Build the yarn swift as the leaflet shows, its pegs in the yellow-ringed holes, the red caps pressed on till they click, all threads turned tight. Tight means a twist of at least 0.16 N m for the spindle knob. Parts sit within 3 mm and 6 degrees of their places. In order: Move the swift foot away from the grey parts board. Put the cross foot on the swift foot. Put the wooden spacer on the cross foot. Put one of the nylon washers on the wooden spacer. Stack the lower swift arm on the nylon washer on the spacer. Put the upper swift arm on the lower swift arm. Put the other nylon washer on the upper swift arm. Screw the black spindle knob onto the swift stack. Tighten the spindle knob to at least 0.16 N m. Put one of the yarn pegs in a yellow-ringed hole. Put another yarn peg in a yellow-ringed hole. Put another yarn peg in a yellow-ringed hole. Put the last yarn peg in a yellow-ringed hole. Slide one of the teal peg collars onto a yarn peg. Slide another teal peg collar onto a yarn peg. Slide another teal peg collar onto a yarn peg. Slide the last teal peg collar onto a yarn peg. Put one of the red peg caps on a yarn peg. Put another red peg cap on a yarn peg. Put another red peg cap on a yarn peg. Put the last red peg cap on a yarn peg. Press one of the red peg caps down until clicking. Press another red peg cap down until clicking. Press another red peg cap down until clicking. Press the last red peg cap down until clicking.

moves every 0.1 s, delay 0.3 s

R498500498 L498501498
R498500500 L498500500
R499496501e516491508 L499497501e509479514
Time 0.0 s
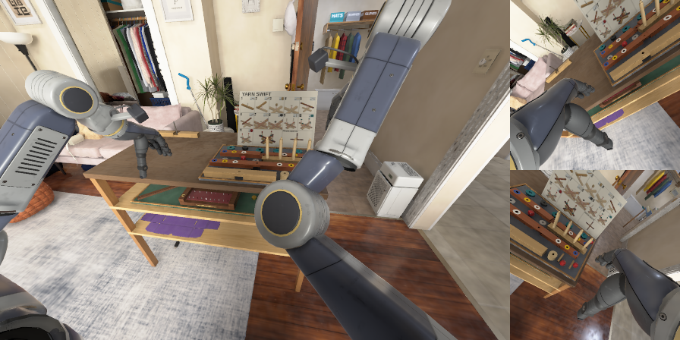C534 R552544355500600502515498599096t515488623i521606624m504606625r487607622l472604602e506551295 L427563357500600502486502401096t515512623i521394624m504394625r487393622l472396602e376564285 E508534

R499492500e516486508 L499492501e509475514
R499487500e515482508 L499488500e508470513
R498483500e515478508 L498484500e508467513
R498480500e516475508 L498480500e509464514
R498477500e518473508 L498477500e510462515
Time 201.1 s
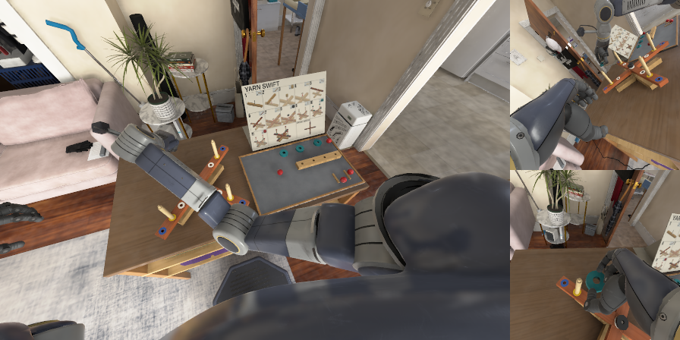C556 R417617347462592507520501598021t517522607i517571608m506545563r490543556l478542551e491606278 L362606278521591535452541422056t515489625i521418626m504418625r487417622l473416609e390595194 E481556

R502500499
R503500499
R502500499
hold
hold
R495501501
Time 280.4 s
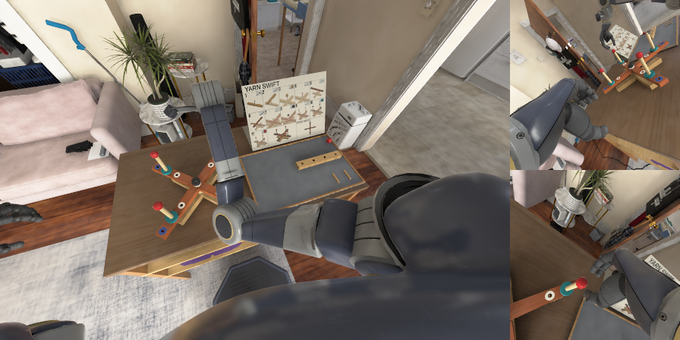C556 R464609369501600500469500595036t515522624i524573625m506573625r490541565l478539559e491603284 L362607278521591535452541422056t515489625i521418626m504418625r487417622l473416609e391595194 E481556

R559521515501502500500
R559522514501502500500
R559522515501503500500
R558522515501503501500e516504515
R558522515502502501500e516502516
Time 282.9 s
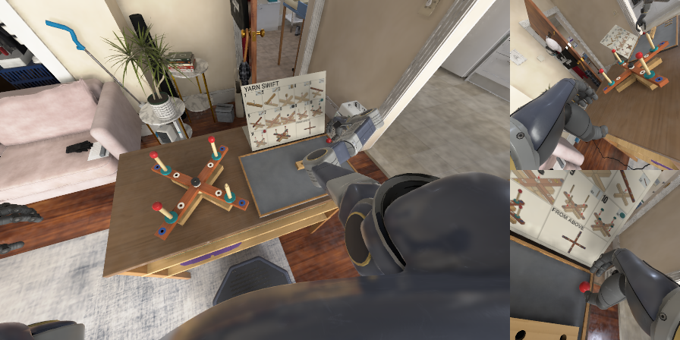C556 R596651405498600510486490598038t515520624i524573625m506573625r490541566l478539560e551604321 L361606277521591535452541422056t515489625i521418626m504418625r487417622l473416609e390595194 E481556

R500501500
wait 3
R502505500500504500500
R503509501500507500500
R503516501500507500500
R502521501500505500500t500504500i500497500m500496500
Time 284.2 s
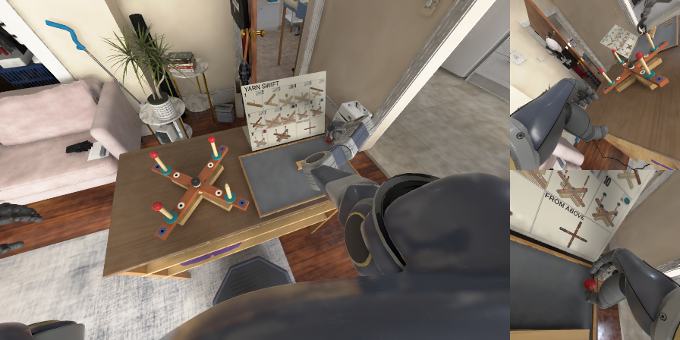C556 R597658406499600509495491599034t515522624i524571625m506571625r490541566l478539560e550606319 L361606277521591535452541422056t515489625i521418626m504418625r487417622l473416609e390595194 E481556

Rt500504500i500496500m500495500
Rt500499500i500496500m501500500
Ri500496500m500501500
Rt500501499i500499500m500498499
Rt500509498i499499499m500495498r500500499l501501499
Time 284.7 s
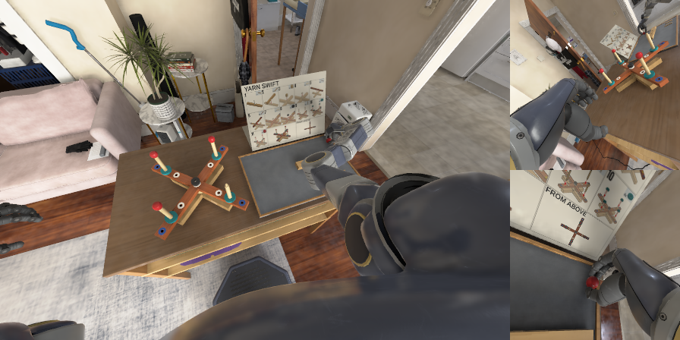C556 R597660406499600510496490599021t515528625i524564625m506564626r490541566l478539560e550606319 L361606277521591535452541422056t515489625i521418626m504418625r487417622l473416609e390595194 E481556

R501500499t501513497i499497499m500494498r500500497l501500497
R501494499t501513497i499496499m500494498l501500497
R498487498i499495499r500500497l501500497
R490481492m499493497r500500497l501501497
R480478484
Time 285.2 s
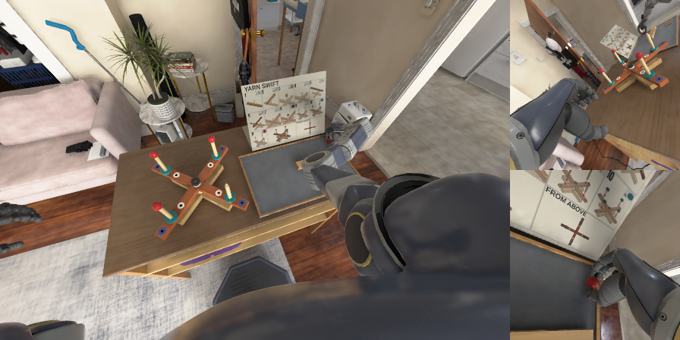C556 R597660406499600510496490599019t515529624i523562625m507563625r490541565l479539559e550606319 L361606277521591535452541422056t515489625i521418626m504418625r487417622l473416609e390595194 E481556

R468477476500499500500t501513497i499494498r500500497l500500498
R459478470t501515496m500492498l500500498
R455481466500499500500t501516495i499493497m500492497r500501497l500500498e462516474
R454484465500498501500t501517495m500491497l500501498
R454486465499498501500r500501498
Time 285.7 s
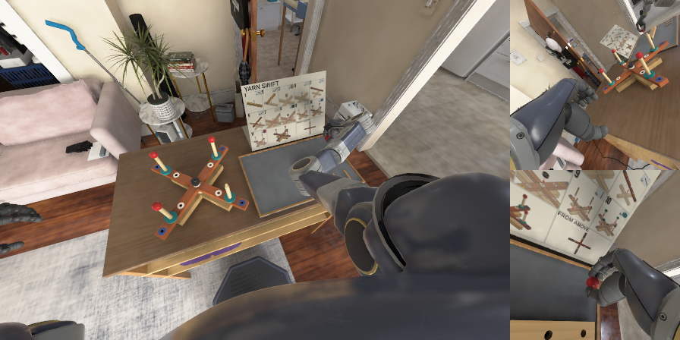C556 R589650399500599510495490599018t516529624i523562625m506563625r490541560l479540554e539610315 L361606277521591535452541422056t515489625i521418626m504418625r487417622l473416609e390595194 E481556

R454486465r500501498l500501499
R454485465499499501500e479512465
R454486465e482510465
R453486465499498501500e487509464
R454486464e492508465
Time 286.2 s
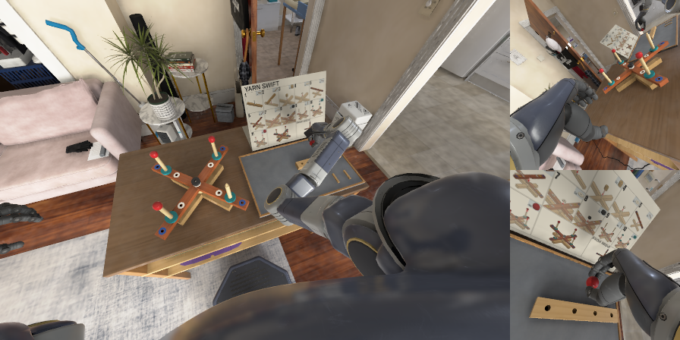C556 R563640381500599510493490599018t516530624i523562625m506563625r490542557l478541552e522621296 L361606278521591535452541422056t515489625i521418626m504418625r487417622l473416609e390595194 E481556

R454486464
R454487464499499501500
R454486465499498501500
R454486465
R453487464499499500500e494498480
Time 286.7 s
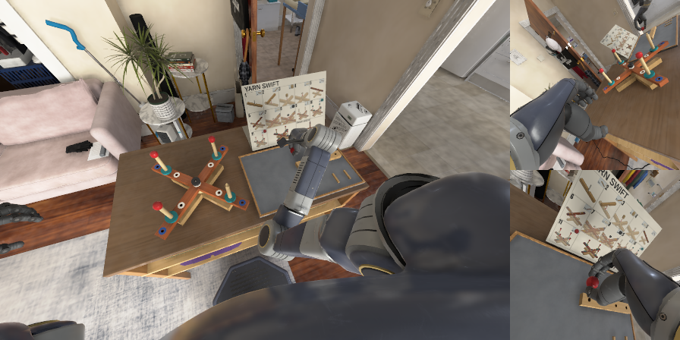C556 R538631362500599510491490599018t516530624i523562625m506563625r490542556l478541551e518627274 L361606278521591535452541422056t515489625i521418626m504418625r487417622l473416609e390595194 E481556

R453487464499498500500e490496483
R454486464t500516495m500491496r500501499l500501500e487494486
R454486464499499501500e483492487
R454486464499499501500e478489487
R455486465
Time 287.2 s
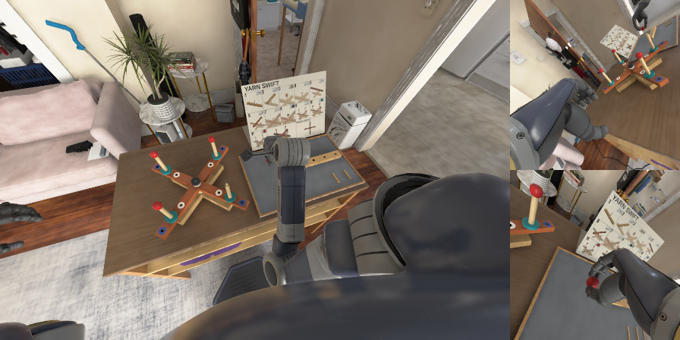C556 R512622344499599510488490599018t516530624i523562625m506563625r490542556l478541551e521630259 L361606278521591535452541422056t515489625i521418626m504418625r487417622l473416609e390595194 E481556

R458487468499499500500
R463489471499498500500
R473492478
R482495485
R492498492
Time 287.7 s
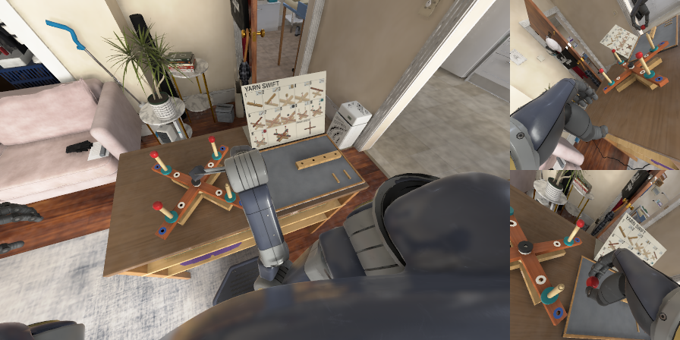C556 R487613325499600510487490599018t515529624i523562625m506563625r490543556l478542551e515626251 L361606278521591535452541422056t515489625i521418626m504418625r487417622l473416609e390595194 E481556

hold
hold
hold
hold
R501507500500500499500
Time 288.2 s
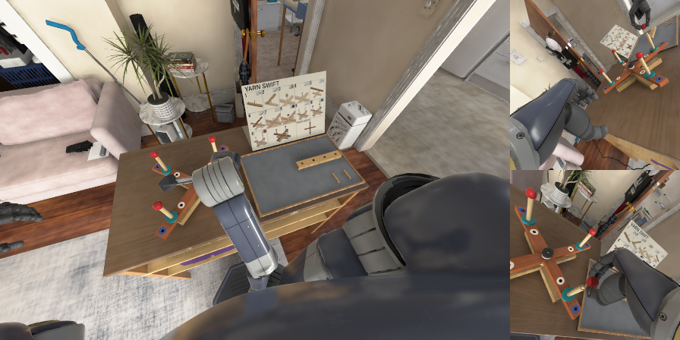C556 R478610318499600509486491599018t515529624i523562625m506563625r490543556l478542551e511624248 L361606278521591535452541422056t515489625i521418626m504418625r487417622l473416609e390595194 E481556

R501512500499500498500
R501513500499500498500
R502512500
R502511499
R501509499
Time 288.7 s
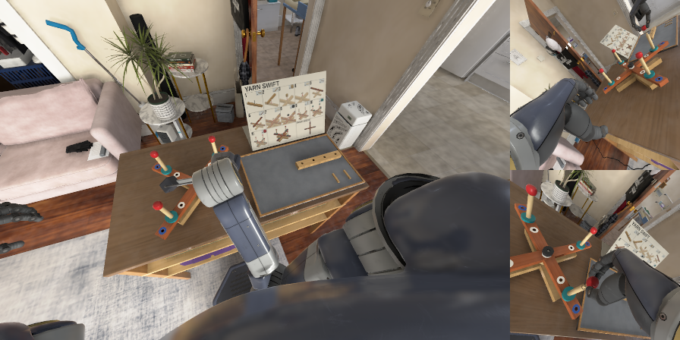C556 R478613318500600508486492599018t515529624i523562625m506563625r490543556l478542551e512625249 L361606278521591535452541422056t515489625i521418626m504418625r487417622l473416609e390595194 E481556

R501508499
R501507499e498498497
R501505499
hold
Rt499516495i500494499
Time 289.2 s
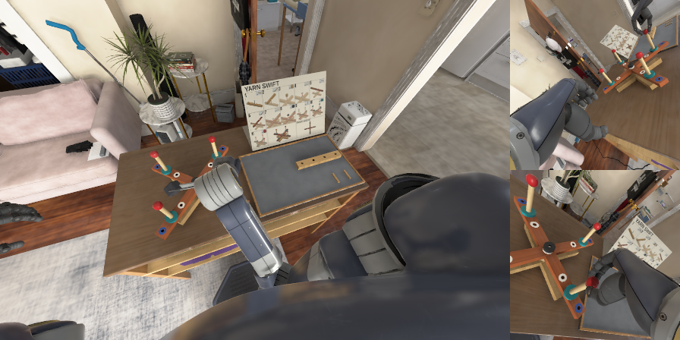C556 R478618319501600508486492599018t515529624i523562625m506563625r490543556l478542551e517627249 L361606278521591535452541422056t515489625i521418626m504418625r487417622l473416609e390595194 E481556

hold
hold
hold
R502501499
hold
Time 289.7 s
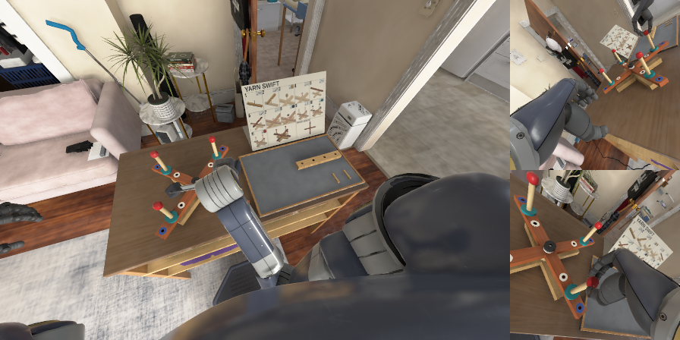C556 R478619319501600508486492599018t515530624i524562625m506563625r490543556l478542551e517627248 L361606278521591535452541422056t515489625i521418626m504418625r487417622l473416609e390595194 E481556

hold
R502502499t501512497i499496499m499492497 L507501508499498501500t500496500i500504500m500504500r500504500l500505500
Rt500504499i500499499m500497499 L514501518497496502500t500495500m500505500r500505500
Rt500499500i500501500m500501500 L523501529496494502500t500495500i500505500m500505500r500505500l500505500
R502500499t500498500i500502500m500502500 L529501539495492503500t500495500i500505500m500505500r500505500l500505500e495497505
R501492499t500497500i500503500m500503500 L533502545493490504500t500496500i500506500m500505500r500505500l500505500e490492509
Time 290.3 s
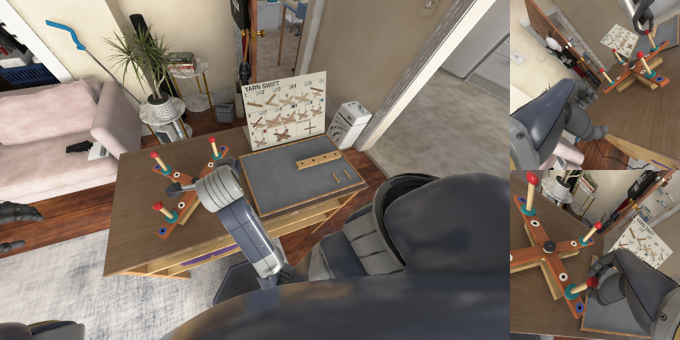C556 R478619318501600508486492599018t514530624i524562625m506563625r490543556l478542551e518627248 L362606279520591535453540422055t515488625i521419626m504419625r487418622l473417609e390595195 E481556

R501484499500499500500t501501500i499496500m500499500r500497511l501497509 L535502549492490504500t500496500i500506500m500505500r500505500l500505500e485489516
R501482500499493500500t501501500i499496500m500499500 L536502550493489503500t500495500i500506500m500505500r500506500l500505500e481484524
R502484501498486500500i500496500 L536502551493489503500t500495500i500506500m500505500r500506500l500505500e478479531
R503490500497480500500i500495500 L537502551493489503500t500495500i500506500m500505500r500506500l500505500e476474540
R503497500497477500500t501511498i499496499m500494498r500500499l500500499 L537502551492489502500t500495500i500506500m500505500r500506500l500505500
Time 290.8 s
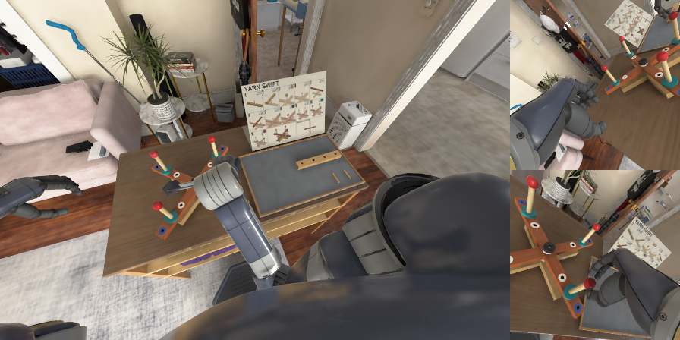C556 R478615318501600508485492599023t514527624i524563625m506566626r490541558l478541553e513625248 L377607301511596526463528411038t515481625i521428626m504427625r487427622l473426609e387594199 E481556

R503500501497478500500t500503500i500498500m500496500r500501500l500500499 L536502551492489502500t500494500i500507500m500505500r500506500l500505500
R502500501497481499500t500503500i500499500m500495500l501500500 L535502551493489502500t500494500i500507500m500505500r500506500l500505500
R502500499497486499500t499501501m500496501l500500501 L533501548493490502500t500494500i500506500m500505500r500506500l500505500
R502500499498490500500t500503500 L529501542494490501500t500494500m500505500r500505500l500504500e503476560
Rt500504500m500498500r500499500 L522501531496492501500t500494500m500505500l500504500e505480544
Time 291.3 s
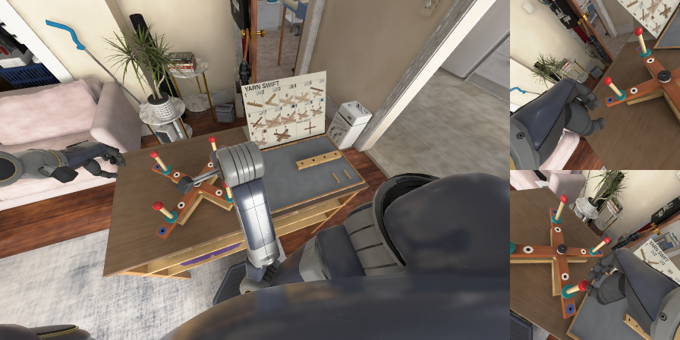C556 R478610319499600503451497587010t516534623i523556625m506561625r490540566l479539559e506622252 L396609328503599511482512402022t515473625i521437626m504436625r487436622l473434609e376582223 E481556

Rt501508498i499496499m500495498r500500499l500500499 L515501520497495501500t500496499i500503499m500501500
R501501498500500500500t502517494i498491497m499491496r500500497l501500497 L508500509t500492497i500505498m500502499
Rt500501500i500501500m500499500r499500500l501500500 Lt499499500i500500499m500501500
Rt499495502i501504501m500504502r500500501l500500501 Li500498501
R501502499 Li500497501
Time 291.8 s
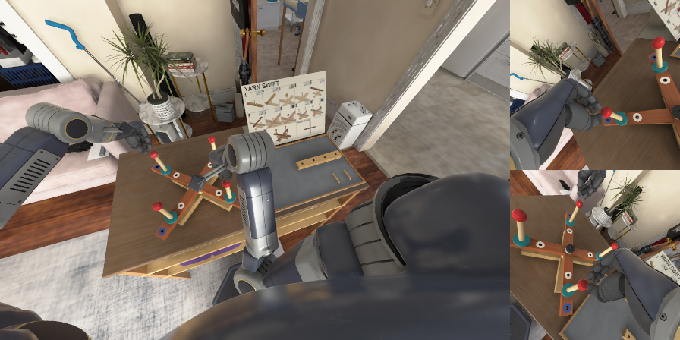C556 R479609318500600500438500579003t516538624i523555625m506556625r490540566l478539560e503620254 L409609347500600501496501400006t516464625i521444626m504443625r487443622l473441609e377573250 E481556

R501503499 L502502500
R502509499 L503508501
R502515499 L504514501499500500500
R502515499 L504514500
R501513499 L503512499
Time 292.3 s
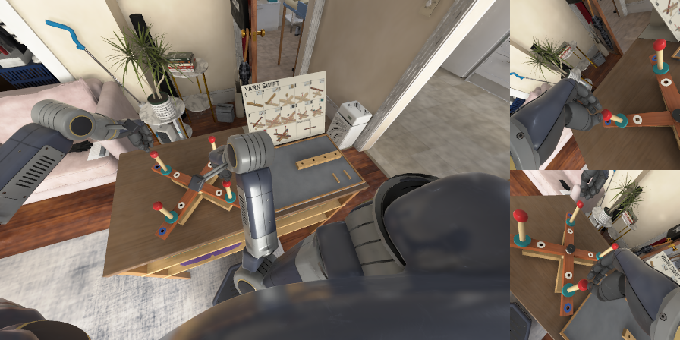C556 R478609318500600500438501579003t515538624i523556625m506556625r490541566l478539560e504620254 L410609348500600501497501400004t515463625i521444625m504444625r487443622l473441609e378573251 E481556

R501509498 L502508499
R500506496501501500500 L501506501500501500500
R499506496500502500500e498498495 L502506502500503500500
R499506496500503500500i500501500m501497500e497497495 L503506503500504500500t500499500i500504500r500505500l500504500
R499507496500503500500m500496500 L502507504499503500500i500505500r500506500
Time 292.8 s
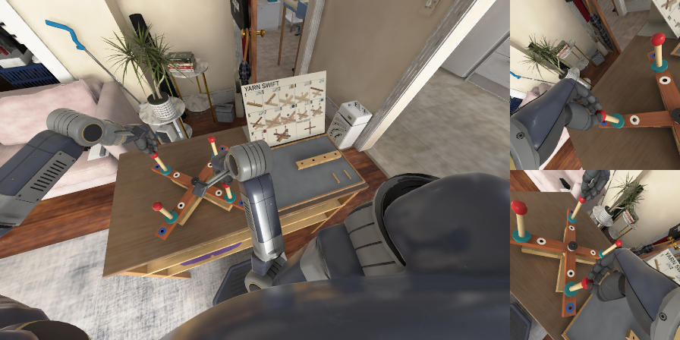C556 R478615318500600500438500579004t515537624i524556625m506556625r490541566l478539560e510624253 L411615349500600500497500400005t515463625i521444625m504443625r487443622l473441609e378576251 E481556

R500508497499503500500 L502509503499502500500i500505500l500505500
R500511498t500506498i500498499m500499499 L502511501t501491497i500503498m500502499
R501513500t501509497m500499499r500500499l501500499 L501513499
Ri499497499r500500498l501501498 L500514498
R501511500t501508498r500500497
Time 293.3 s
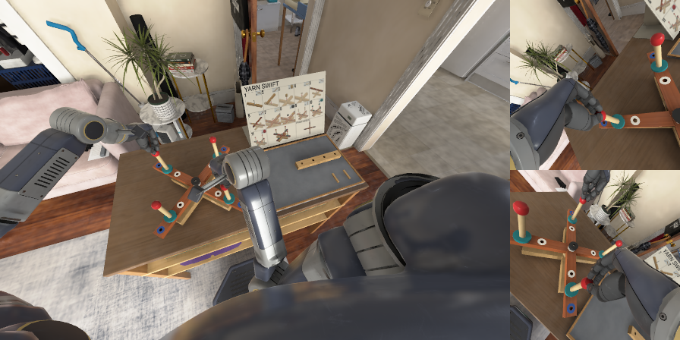C556 R477616317499600501442499582005t515536625i524557625m506553625r490541566l478539560e512625251 L411615352500600501492501400003t515463625i521448626m504443625r487449622l473445609e379576254 E481556

Rl500500498
hold
L499513499
hold
hold
R500513500 L499514499
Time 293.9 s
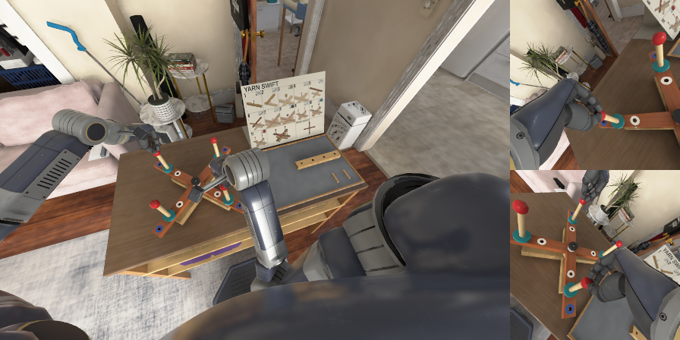C556 R477616317498600501443498582004t515537624i524558625m506554624r490540563l479539557e513626251 L411616352500600502491502400002t514462624i521449624m504441625r487449622l473447609e378577254 E481556

R500514500 L499515499
L499516499
hold
R500514501
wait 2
R500504501 L498506499
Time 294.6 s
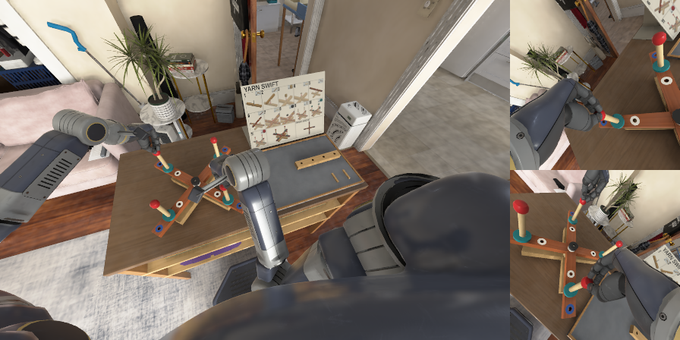C556 R477616317498600502443497582004t515537624i524558625m506554624r490540563l479539557e513626251 L411616352499600503491502400002t514462624i521449624m504441625r487449622l473447609e378577254 E481556

R500493501 L499495498e498488502
R498476505r500501499l500501499 L500477496e496479501
R498461509e444460512 L504460488500501500500t501496499i499499500r500496500l500498500e494474497
R494463523t499495502i501501501m500504501r500500502l500500502e440449514 L511462470500502500500t500505501i500496501m500499501r500494500l500494500e492479486
R489475539500499500500l500500502e450450522 L516474454500503500500e490488474
R486492550500498499500e469464531 L517492447500504500500e491498465
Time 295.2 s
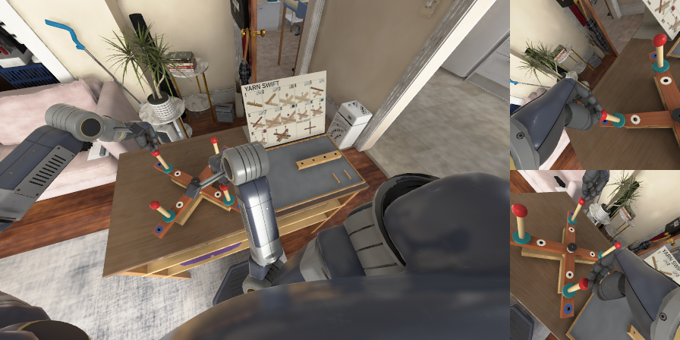C556 R477611317500600500442500582000t516543623i523555624m506553624r490541563l479540556e506621251 L412611350500600500491500400000t515458623i521448624m504445624r487449622l473447609e379573252 E481556

R484507555501498500500r500500502l500500501e484478534 L517507446499504500500e493505461
R484515555501498501500e492485534 L518516446499503500500e496510459
R485518553500498501500e496487534 L518518446499503500500e499513458
R486517549l500499501e499489533 L517517449500504499500e503512458
R488516542501499500500e503493532 L515515455500503499500
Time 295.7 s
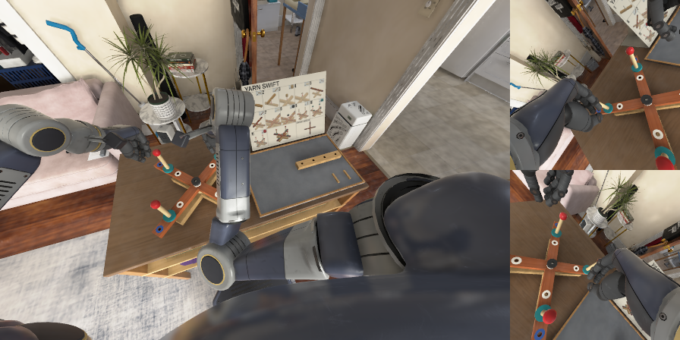C556 R470601339501600499441501580003t515538624i524556625m506557625r490541565l478540558e486602264 L418601328500600501486501401004t515463624i521444625m504444625r487443622l473441609e374571237 E481556

R490512531 L511512466499502500500
R494509521501499501500l501500500 L508509477499502500500
R498506511 L505506488
R500504503
hold
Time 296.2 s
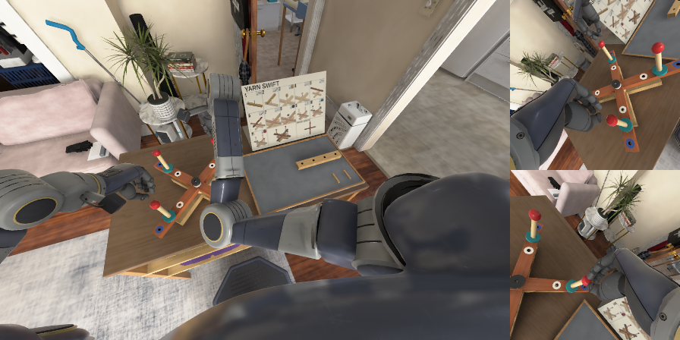C556 R463608364501600499438502579004t515538625i524556625m506557625r491541566l478539559e486598281 L426608303500600501481501402004t515463624i521444625m504444625r487443622l473441609e376578215 E481556

hold
hold
hold
hold
L501502499
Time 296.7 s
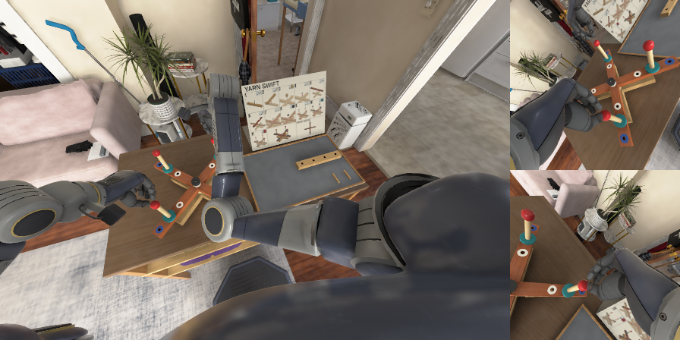C556 R462609367500600499438501578004t515538625i524556625m506557625r491541566l479539559e486598282 L427609300500600501479501402004t515463624i521444625m504444625r487443622l473441609e377579212 E481556

hold
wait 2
R503507499 L503508501
R504514499501500500500 L504515501500499501500
R504515499 L503515501
R502512499t500505500i500497500m500496500 L502512500500500500500t500497500i500503500m500504500r500505500l500504500
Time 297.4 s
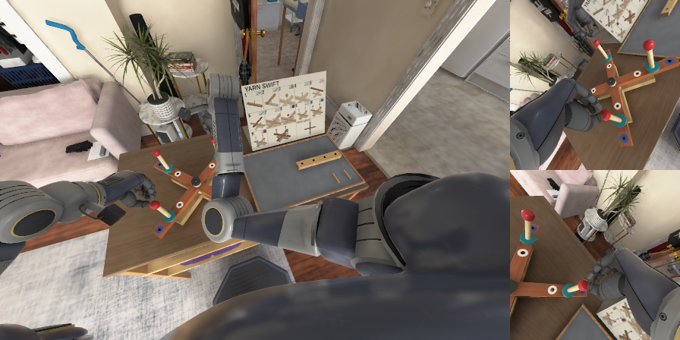C556 R462610367500600499438501578004t515538625i524556625m506557625r491541566l479539559e486598282 L427610300500600501480501402004t515463624i521444625m504444625r487443622l473441609e377579212 E481556

R501510499i500496500m500495500 L501510499t500496500i500504500m500505500r500506500l500505500
R501509499t500501500i499500500m500495500 L501510499i500505500m499500500l500505500
R502512499t501508497i499498499m500498498 L501512499t500494500m500499500
R501515500t502511496i499498499m500498498r500500498l500500499 L500513500t501493498i499502499m500503499r500503500l500504500
R501515501l500500498 L500513500t501493497i499502498
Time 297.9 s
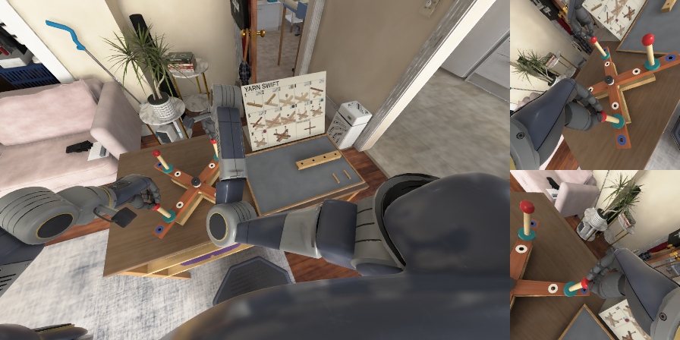C556 R462615367500600501438499578001t514539625i524554626m506554626r491541566l479539559e488601281 L427615301500600501480501402002t515463625i521447625m504446626r487448622l472445609e378583212 E481556

R502516501498500499500i499496499r499500498
Rt501509498
Li500501500
R502515500
hold
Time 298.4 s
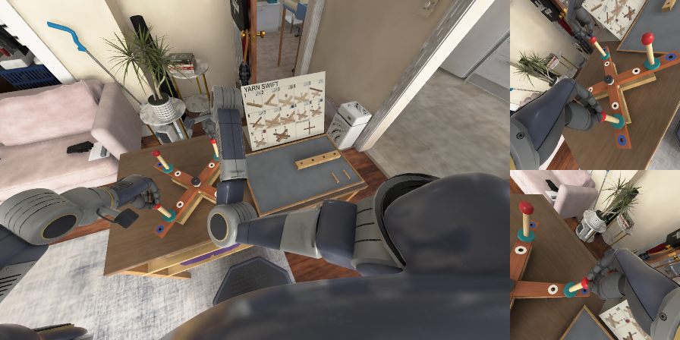C556 R461615368498600502438497578000t514540624i524555625m506555625r490541564l479539558e488602282 L427616302499600502480502402000t514462624i520450624m503444625r487451622l472450609e378584213 E481556

L499511500
R502511500 L500508500
R502508500 L500505500
R502507501 L500504500
hold
R502506499
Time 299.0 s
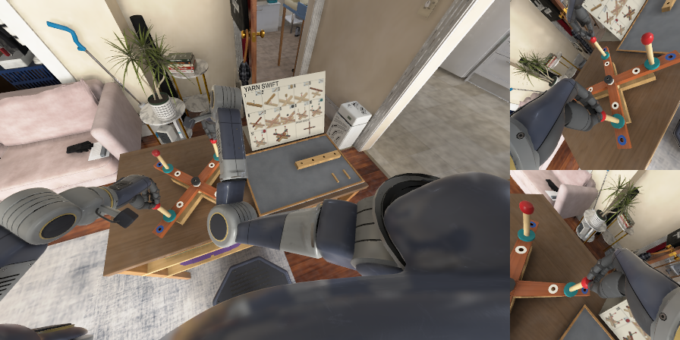C556 R462615367499600501438498578000t514540625i524556626m506555625r490541564l479539557e488602281 L427616301499600502480501402000t514462624i521450624m503445625r487452622l472450609e378584213 E481556

hold
R502505499t501506498i499496499r500500499 L501504499t501493498i500501500
R502498499t500502500i500499500m500499500 L501497499t501501500i500493501m500496500r499492501l498492502
R502489499t500499500i500501500m500501500r500500501 L500489499t500516501i500484502m500482501r499476502l497481502
R506477498t500496500i500503500m500504500r500500501e491483506 L499477495t500528501i501475501m501479500r499469500l499473501e493479502
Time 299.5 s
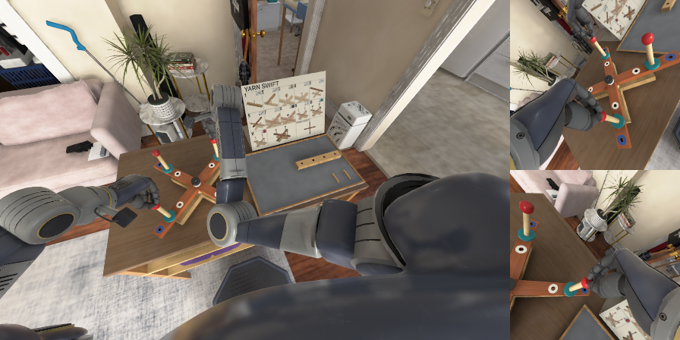C556 R462615367499600501438499578000t514541625i524556626m506555625r490541564l479539557e488602281 L427615301500600501480501402000t515461624i521450624m503445625r487452622l472450609e378583212 E481556

R512470494t500487500i500510500m500511500r500500501l500500501e490480506 L497470488i500482500r501477499l502476498
R522474489t501481500i500513500m500517501r500500501l500500502 L491475478i500485499m500489499r501490498l503485498
R531482486t501476500i500523500m500519501r500500502 L486484471r501496499
R535488485t500481500i500517500m500517500 L484489468
R535491485 L483491468
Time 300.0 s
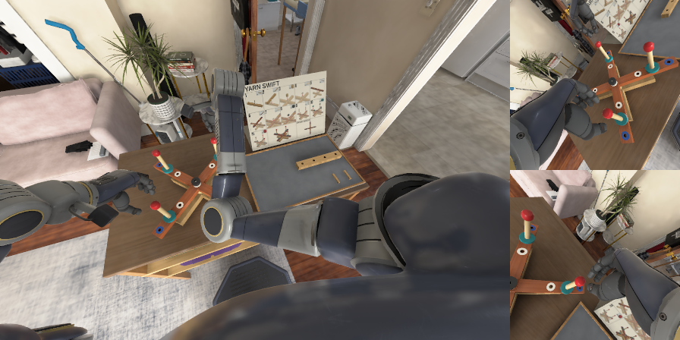C556 R466605365500600500438500578013t514534625i524562626m506562625r490540564l479539558e486597281 L426605297500600500480500402046t515486625i521425626m504424626r487420623l471420610e377577210 E481556

R534492486 L483492469
R532492487m500501500 L484492471e519516477
R527494490 L488494476e515523492
R519496493 L491497483e509518500
R510499496 L495499492e501506503
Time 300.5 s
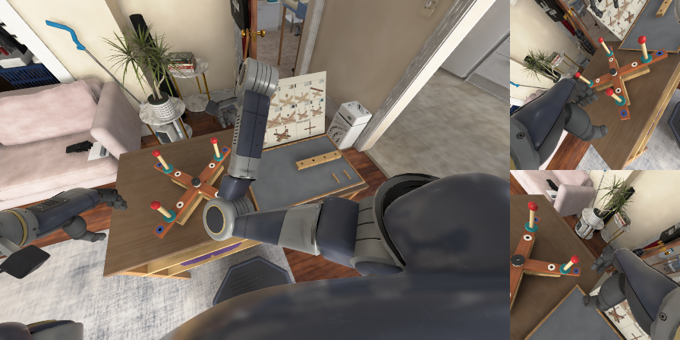C556 R483598358500600501438499578055t514512625i524581626m506582625r490540566l478539559e487598283 L416598280500600501480501402055t515488625i521419625m504419625r487418622l473416610e386579189 E481556

L499501497e497498504
R501501499
hold
hold
hold
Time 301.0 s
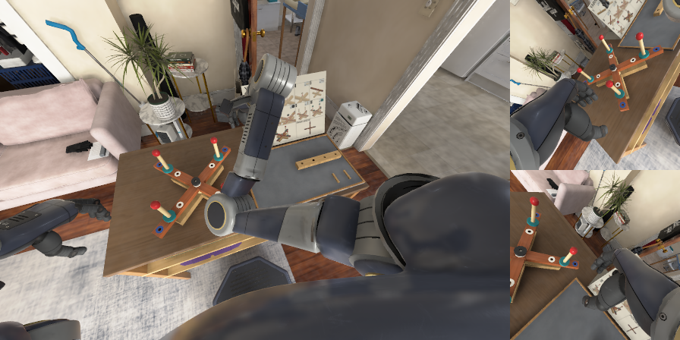C556 R490596355500600500438500578056t514511625i524581626m506582625r490540566l478539559e487598285 L412596274500600500480500402055t515488625i521418625m504419625r487418622l473416610e392589186 E481556

hold
hold
hold
hold
hold
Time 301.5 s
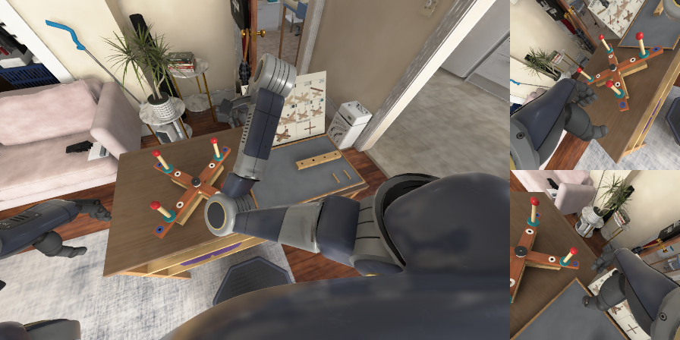C556 R490596355500600500438500578056t514511625i524581626m506582625r490540566l478539559e487598285 L412596274500600500480500402055t515488625i521418625m504419625r487418622l473416610e392589186 E481556

hold
hold
hold
hold
hold
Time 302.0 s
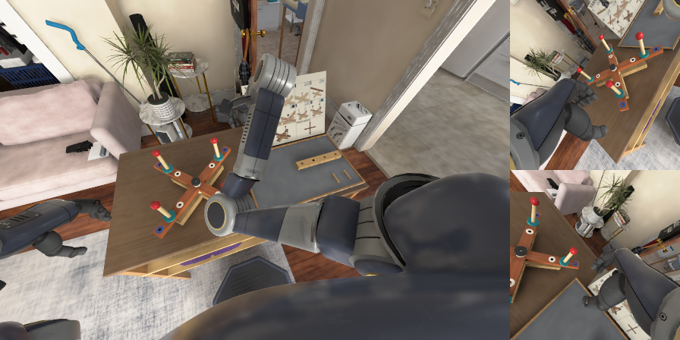C556 R490596355500600500438500578056t514511625i524581626m506582625r490540566l478539559e487598285 L412596274500600500480500402055t515488625i521418625m504419625r487418622l473416610e392589186 E481556

done
